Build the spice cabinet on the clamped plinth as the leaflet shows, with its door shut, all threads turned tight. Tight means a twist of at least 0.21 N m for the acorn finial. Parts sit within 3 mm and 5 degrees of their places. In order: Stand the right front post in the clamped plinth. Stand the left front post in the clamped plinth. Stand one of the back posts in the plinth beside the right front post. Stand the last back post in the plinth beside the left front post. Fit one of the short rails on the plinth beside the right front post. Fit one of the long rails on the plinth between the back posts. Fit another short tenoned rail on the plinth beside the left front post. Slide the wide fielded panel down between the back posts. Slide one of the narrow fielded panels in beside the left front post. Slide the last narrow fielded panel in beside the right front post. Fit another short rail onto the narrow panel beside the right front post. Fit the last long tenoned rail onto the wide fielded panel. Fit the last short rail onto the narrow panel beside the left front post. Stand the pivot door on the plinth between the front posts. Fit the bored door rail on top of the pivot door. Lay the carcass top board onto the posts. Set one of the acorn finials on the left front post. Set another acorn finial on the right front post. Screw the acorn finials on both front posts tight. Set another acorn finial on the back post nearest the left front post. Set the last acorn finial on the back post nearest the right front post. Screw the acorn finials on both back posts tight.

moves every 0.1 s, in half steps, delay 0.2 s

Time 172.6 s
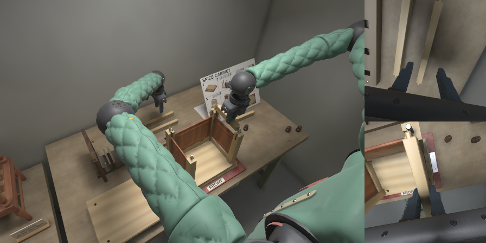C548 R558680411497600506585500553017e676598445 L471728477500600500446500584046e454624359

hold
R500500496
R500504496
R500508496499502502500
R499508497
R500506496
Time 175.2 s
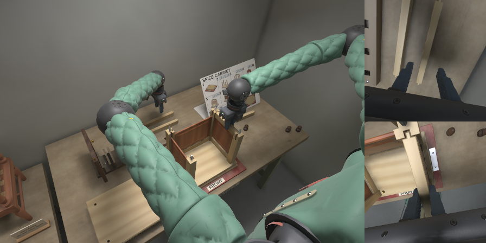C548 R558690411500600500585500552017e674603446 L471728477500600500446500584046e454624359

hold
hold
hold
hold
R500498496500500500517 L499534497
R499490497 L501570498
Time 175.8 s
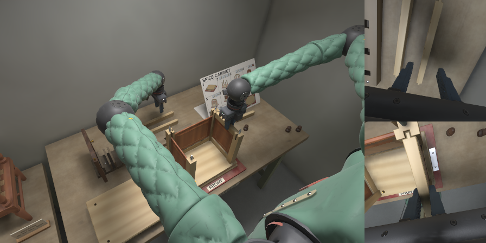C548 R558690411500600500585500552017e675603446 L471727477500600500446500584046e454624359

R499454497 L502586497e551576520
R502418504500502500512 L499574497e552566523
R516416524500516500500 L500558496
R532438548500534500500 L502540497502500501460
R544466569500542500500 L500518496502500501460
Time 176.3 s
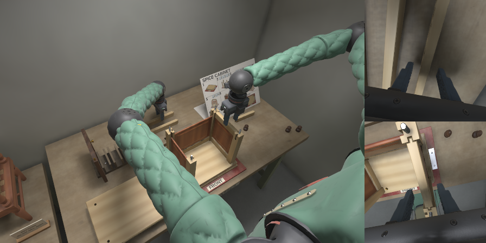C548 R559678413500600500588501548046e679597444 L471747477500600499447501584046e460637362

R550490583501544498500e556506478 L500504496500500500460
R551500588499544497500e553508479 L499498497500500500472
R550500587500544500500e549514478
R550508590500546500500e543516480
R551518585501546498500e538518484
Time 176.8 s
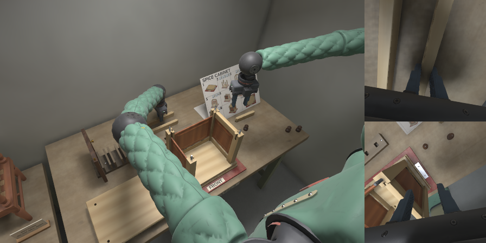C548 R571674433500600499599500514046e694597439 L471750477500600500447500584017e461639362

R548530582501548498500e526520488
R546542578503550499500e520522491
R543558571503550499500e512526496
R537566565502548501500
R532574555500546500500
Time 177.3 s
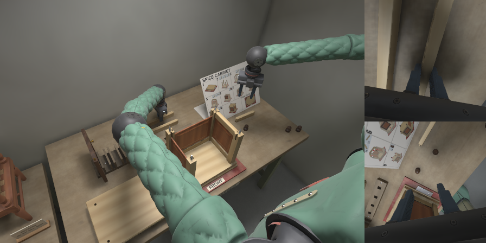C548 R585683456500600499595500469046e706602433 L471750477500600500447500584017e461639362

R531582549500544500500
R529584548501544498500
R529584548503544499500e481528512
R527584547502544501500e478526512
R528584546502544501500e475532513
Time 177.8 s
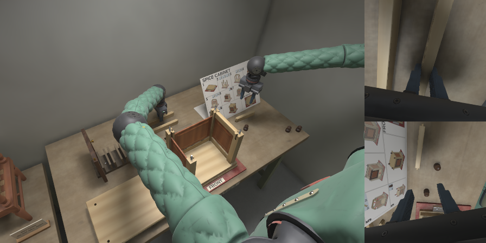C548 R594707472500600499571499430046e707610432 L471750477500600500446500584017e462639362

R524582538500536500500e472532515
R518576528500528500500
R510548514
R502512504503504499500
hold
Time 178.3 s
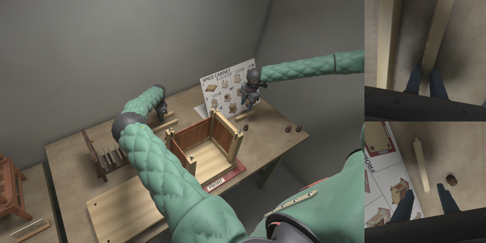C548 R600727482500600499548499412046e705616434 L471750477500600500446500584017e461639362

hold
R500496496500500500500
hold
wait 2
L506452490
L513408482e480450497
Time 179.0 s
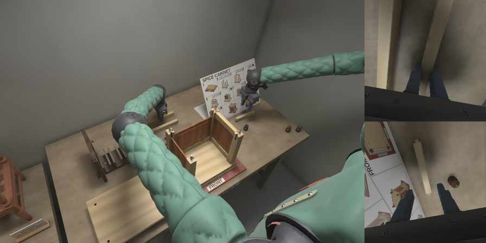C548 R600728482500600500548500412046e704617434 L471750477500600500447500585017e461639362

L518384471e468428492
L529388461e470434488
L533390457499500502500e474438489
L532392459e480438487
L532394459497500501500e485442491
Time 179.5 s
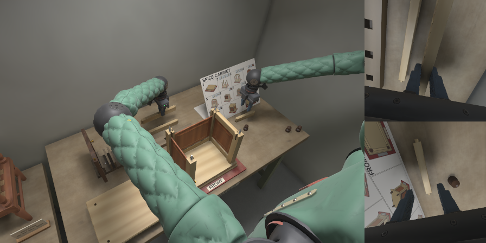C548 R600727482500600500548500412046e705617434 L477727471499600500446500584017e448618356

L534392460e485446486
L534396455e488444488
L537398452499500502500
L542400446
L548408441e494452487
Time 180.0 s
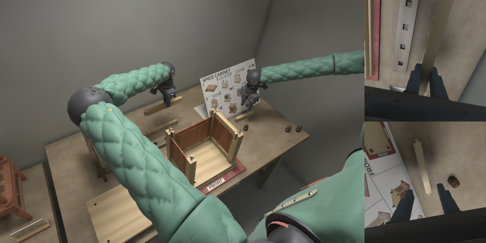C548 R600728482500600500548500412046e704617434 L485703461499600499447500584017e442603350

L553422434497500501500e495454485
L561430427e497458486
L564444422e497466489
L568452417e499468490
L570460414499500502500e501474494
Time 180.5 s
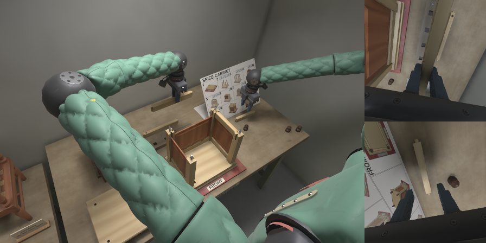C548 R600728482500600500548500412046e704617434 L500680444497600498447500585017e437584341

L571464415e507478500
L569468418e507478500
L562478426e510484504
L537520452
L512558481
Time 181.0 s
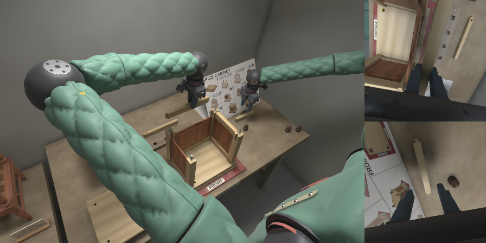C548 R600727482500600500548500412046e704617434 L519671422496600498447499584017e436575337

L500550496498500499500
R498498499 L498516499
hold
hold
hold
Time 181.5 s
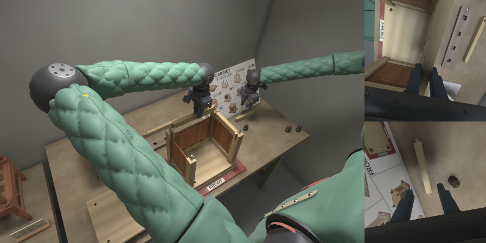C548 R599728482500600500548500412046e704617434 L521680419496600497446500584017e436580339

hold
hold
hold
L499498497
hold
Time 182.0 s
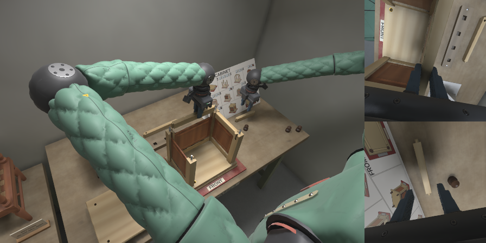C548 R600728482500600500548500412046e704617434 L522680419496600497447500585017e436580339

L500500496
L499504497
L498508496499500502500
L499508497
L501504498
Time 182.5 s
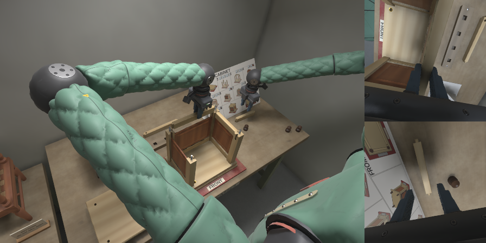C548 R600727482500600500548500412046e704617434 L522681419496600497447500585017e437580340

L503502499
L504502498501500498500
L502504497
L498504496502500497500e501512506
L498504496503500495500
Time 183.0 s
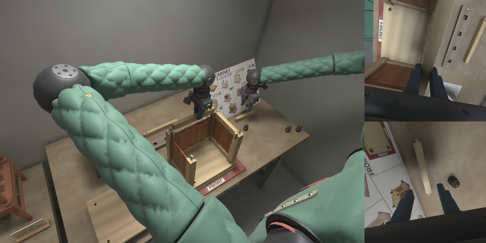C548 R600728482500600500548500412046e704617434 L522683419496600497447500584017e437582340

L498504496
L498508496504500498500
L498508496
L498508496501500498500
L499506497
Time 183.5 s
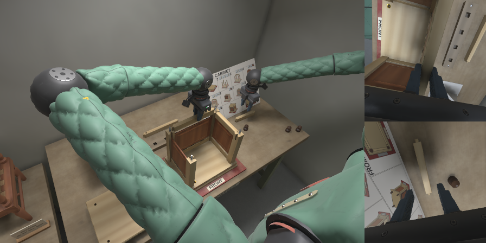C548 R600728482500600500548500412046e704617434 L522685419499600500447500585017e435583339

L499506497
L499508497
L499508497
L500508496
L500508496
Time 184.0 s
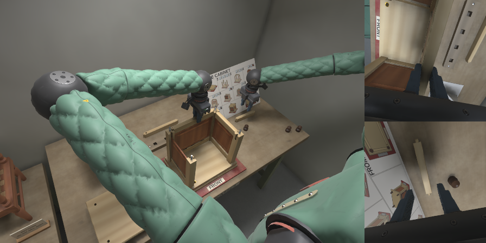C548 R600728482500600500548500412046e704617434 L522688419500600500447500585017e435585339

L499508497
L499506497
L499496497
hold
hold
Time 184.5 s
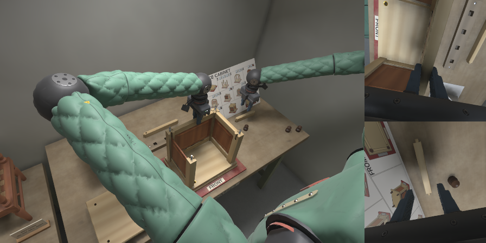C548 R600728482500600500548500412046e704617434 L522690419500600500447500584017e435587340

hold
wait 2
R499532497 L499496497500500500517
R499570497 L499490497
R500584496 L495454497500502500500
R499574497e462532516 L485420493500506500508
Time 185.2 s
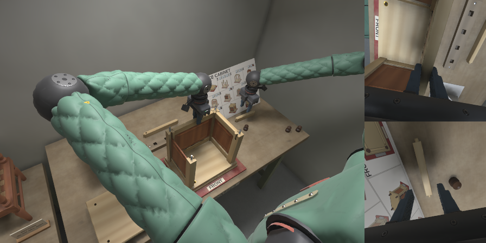C548 R600733482500600500548500412046e703618435 L522690419500600500447500585024e435587340

R500558496e466528514 L451426484500518500500
R500540496502502501460e472524511 L419452476500530500500
R499518494500500500460 L400472471500536500500e451504435
R498502499501500498460 L396478471500538500500e454508434
R500498500501500498472 L392482473500540500500e455510432
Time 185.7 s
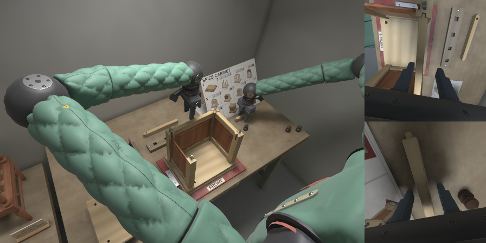C548 R600750481500600499547500412028e697625437 L507675415500600500464500593042e426580325

L395486473500540500500e458514432
L396488474500538500500e465516439
L395492473500538500500e466518437
L393492472500540500500e467520435
R501498498 L396496471500540500500e471524440
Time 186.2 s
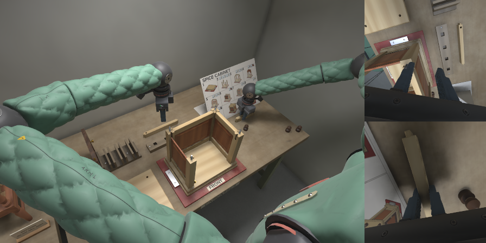C548 R600750482500600500548500412017e697625437 L478672408500600500500500600042e414582304

L395498473502540501500e477520446
L395498473502538501500e481518451
L393498472499538502500e481522451
L397504469499540502500e483524455
L396508471500540500500e486524458
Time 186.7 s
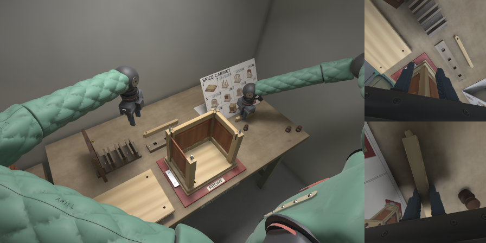C548 R600750482500600500547500412017e697625437 L450672401500600500536500593042e406586285

L397512472500538500500e489524465
L395516473500540500500e490526470
L399520473502540501500e492524474
L397522472502538501500e493524477
L399528473500538500500e494530487
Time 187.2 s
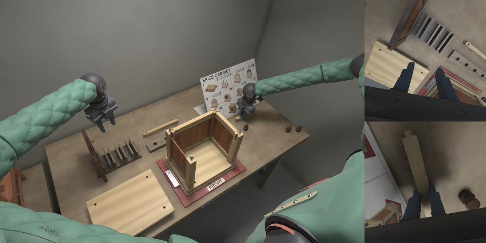C548 R600750482500600500548500412017e697625437 L422676394500600500567500574042e403591271

L413536477500534500500e496528495
L433542482502526501500
L461528488501516503500
L489506495
hold
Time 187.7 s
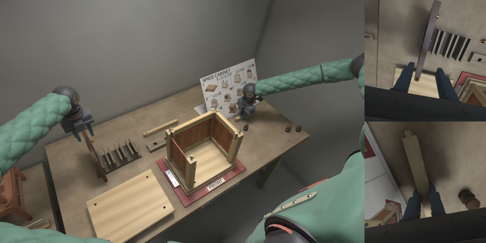C548 R600750482500600500547500412017e697625437 L402685389501600500584499554042e401597266

hold
hold
hold
hold
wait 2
L503496499
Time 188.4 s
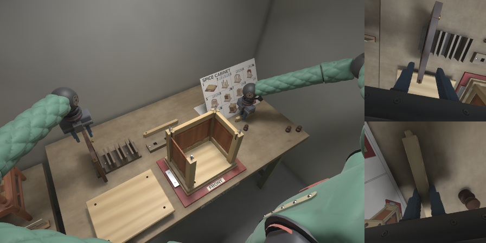C548 R600750482500600500547500412017e697625437 L401685389500600500585500553042e401597266

hold
hold
hold
R494454491500504500500
R485412482500510500500
R471396471500516500500e501466503
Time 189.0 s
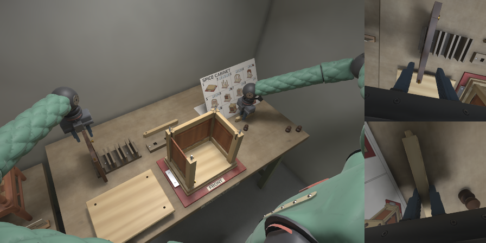C548 R599747481500600500546500411017e698624437 L402685390500600500585500553042e401597266

R461404460501522498500e488466509
R455406456501524498500
R453408454498524499500
R453406454498526499500
R455406456499526497500e475472513 Le502504515
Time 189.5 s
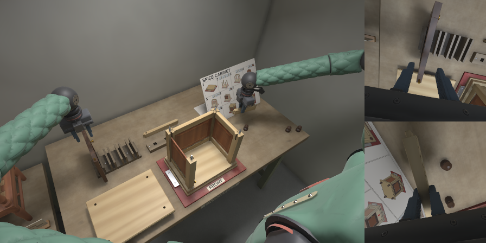C548 R589721471501600500528500404017e700615436 L402685390500600500585500553042e401597266

R457406455501526498500e470470514
R457408455500526500500e470474514
R455406456500526500500e464470516 Le501506517
R455408456498526499500e456470518
R456410454499526497500e456474518
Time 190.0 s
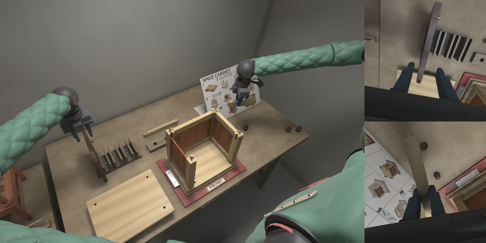C548 R577697460502600500504500400017e696607438 L402685390500600500585500553042e401596266

R454408453499526497500e453470518
R448414447500526500500e448466520
R446424443500526500500e438470521
R439430439498528499500e430472522
R436440437498528499500e423474523
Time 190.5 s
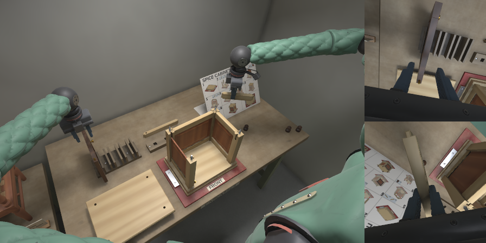C548 R563674447503600500480500402017e687598442 L402685390500600500585500553042e401597266

R430452431498528499500e413478524
R427462427498528499500e406478522
R427476424498528499500e399480520
R423484422500528500500
R423490422500526500500
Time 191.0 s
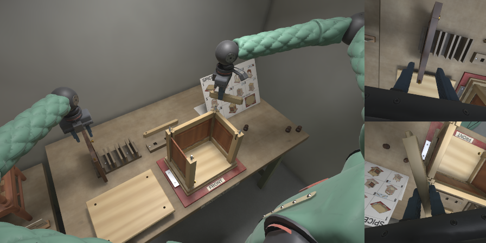C548 R546664431504600498457500410017e671591446 L401685390500600500585500553042e401597266

R423494422500526500500
R424498425498526499500e390494507
R424498425498526499500e392494504
R423498422500526500500e388496499
R423498422500526500500e388500495
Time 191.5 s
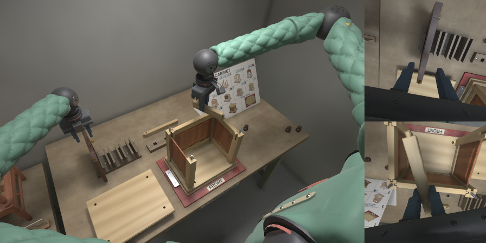C548 R523662408505600496434501425017e639587449 L401685390500600500585500553042e401597266

R425496423499524502500e390500488
R427502424497524501500e393506486
R442528438498524499500
R457558455500522500500
R480576479499512502500
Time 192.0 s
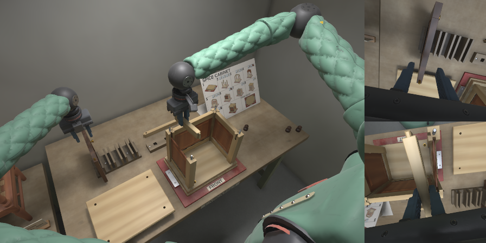C548 R502665388505600495418501442017e611586446 L401685389500600500585500553042e401597266

R497578493499506502500e471554501 L504496500
R504548500e487530502
R504512498e491512499
hold
hold
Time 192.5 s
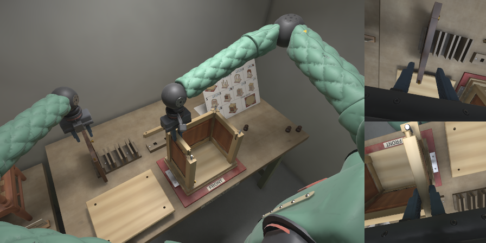C548 R500680386504600494415500447017e606593446 L401685390500600500585500553042e401596266

hold
hold
R503498502
hold
hold
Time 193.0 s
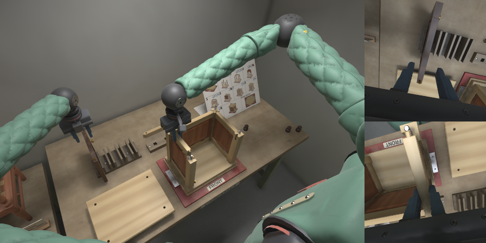C548 R499680386504600494415501447017e606593446 L401685390500600500585500553042e401597266

hold
hold
hold
R504498500
hold
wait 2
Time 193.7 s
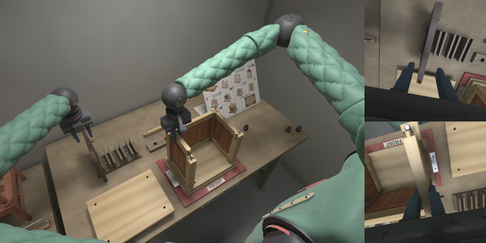C548 R500680386504600494415501447017e606594446 L401685390500600500585500553042e401597266

hold
R504500500
R504504500
R504506500
R503506499
R501504503
R501502503
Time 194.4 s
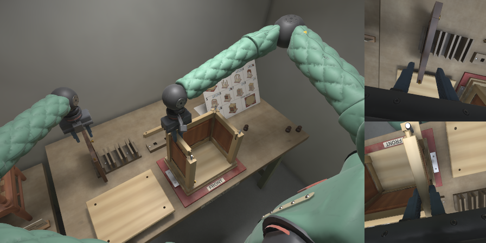C548 R500681386504600494415501447017e606594446 L401685390500600500585500553042e401597266

R501502503502498501500
R503504499503498502500
R502504497505500503500
R502504497507500504500
R504504498507500504500
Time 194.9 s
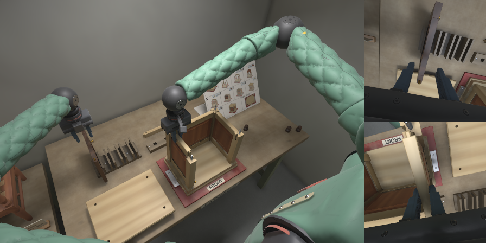C548 R500683387503600496415501447017e605595446 L401685390500600500585500553042e401597266

R506506499506500506500
R506506499
R504508498502500501500
R503508499
R503508499
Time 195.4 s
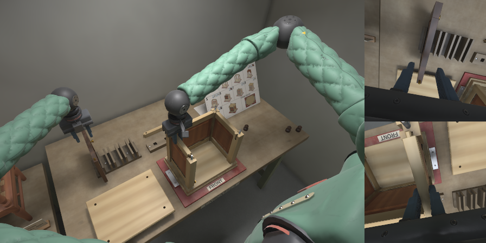C548 R500685386500600500415500447017e605595446 L401685390500600500585500553042e401597266

R503508499
R504508498
R504508498
R503508499
R503508499
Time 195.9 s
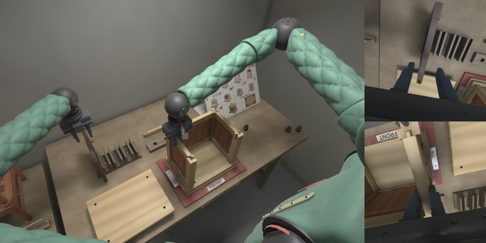C548 R500689386500600501415500447017e605597446 L401685390500600500585500553042e401597266

R503506499
R503504499
hold
R503498499
hold
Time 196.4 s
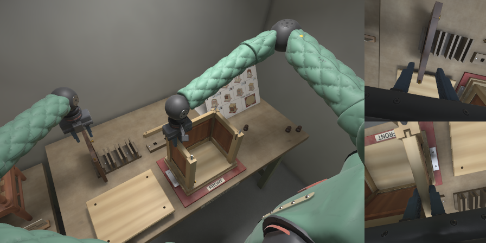C548 R500690386500600501415500447017e605598446 L401685389500600500585500553042e401597266

hold
hold
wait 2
R503498499500500500517 L503538499
R503490499500500500529 L503580499
R501452503500498500500 L501598498e502540539
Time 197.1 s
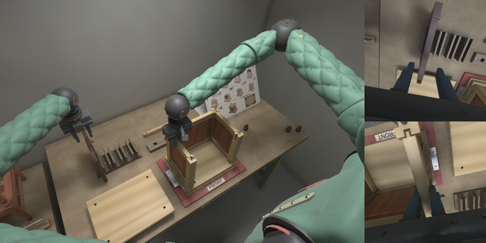C548 R500690386500600501415500447017e604598446 L401686390500600500585500553042e401598267

R497412512500494500500 L500590500
R489404538500482500500 L503570499
R475420564500468500500e510474499 L506548499500500500460
R466438585500460500500e501488498 L504524498500500500460
R461446594500458500500e500496500 L503506499502500501460
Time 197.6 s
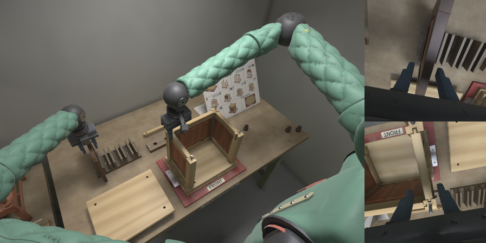C548 R498676390500600501419500442046e608591446 L401708390500600500585500553042e401605271

R461462598500458500500e491506499 L501498498502500501476
R460474600500458500500e482514498
R460490600500456500500e473524498
R460506600502456501500e469532497
R461530594502454501500e464544497
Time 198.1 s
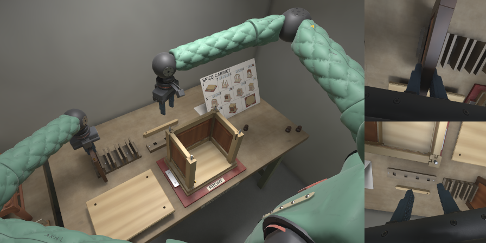C548 R486664418500600500450500414046e608589446 L401711390500600500585500553016e401607271

R466554582502452501500e460554496
R475580564502452501500e460566496
R482592548502456501500e463572496
R486604538502456501500e462572493
R486602534502458501500e459572491
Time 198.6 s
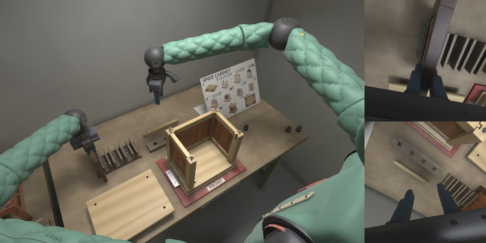C548 R477675438500600500486500401046e603598446 L401711390500600500585500553016e401607271

R486604534502458501500e458578488
R486602534501458503500e457572485
R487604532502458501500
R489600533502460501500
R490604527500466500500
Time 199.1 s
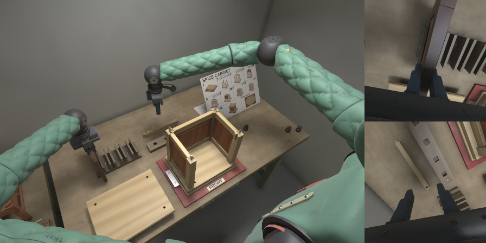C548 R472706450500600500530500405046e595618444 L401711390500600500585500553016e401606271

R494592522500474500500e452568475
R498556511502484501500
R499514502
hold
hold
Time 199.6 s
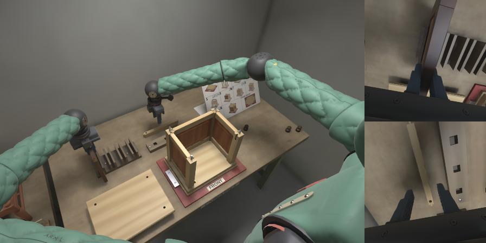C548 R470728456500600500552500415046e590629441 L401711390500600500585500553016e401607271

hold
hold
hold
L503450499
L504404498e501470498
L513376498500504500500e502456497
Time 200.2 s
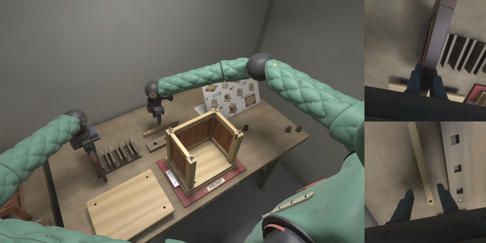C548 R470728456500600500552500414046e589629441 L401711390500600500585500553016e401607271

L528380496500510500500
L554398493500516500500
L574412491500524500500
L585422489500528500500e504476509
L589426489500530500500e504474512
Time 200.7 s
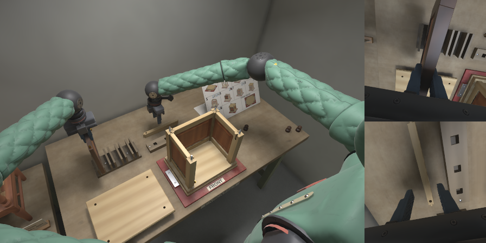C548 R470727455500600500552500414046e590629441 L407685389500600500588500547016e401597265

L592424488502530501500e506470513
L592426488500530500500
L592424488500530500500
L592426488500530500500
L592428488500530500500e508474526
